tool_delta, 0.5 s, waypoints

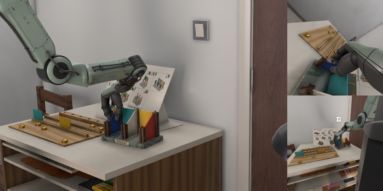R -142 488 1876, 2 99 15, -77 -8 64, 13, tips 19 40 148, 31 72 150, 8 72 150, -13 48 79. Base. Camera 581, -1 21 98, 100 4 0

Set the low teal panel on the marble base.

R495509456500500502502t500500500i500501500m500501500r500501500 B500500500
